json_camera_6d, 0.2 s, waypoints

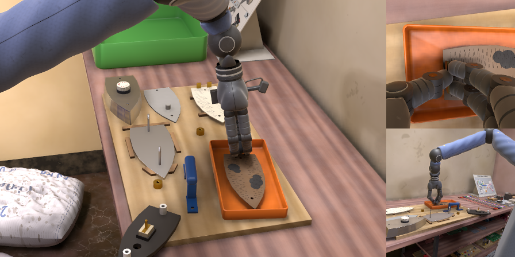R 112 45 1375, 16 91 38, 3 38 -92, 0, tips 0 -9 177, 15 6 177, -15 7 177. Base. Camera 830, 3 -84 -53
{"arm": {"position": [0.112, 0.045, 1.375], "rotation": [0.987, -0.157, -0.037, 0.026, 0.380, -0.924], "gripper": 0.000, "thumb": [0.000, -0.009, 0.177], "index": [0.015, 0.006, 0.177], "middle": [-0.015, 0.007, 0.177]}, "base": [0.000, 0.000, 0.000]}

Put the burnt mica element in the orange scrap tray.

{"arm": {"position": [0.111, 0.048, 1.378], "rotation": [0.976, -0.203, -0.076, 0.008, 0.383, -0.924], "gripper": 0.000, "thumb": [0.000, 0.002, 0.172], "index": [0.015, 0.000, 0.175], "middle": [-0.015, 0.000, 0.174]}, "base": [0.000, 0.000, 0.000]}
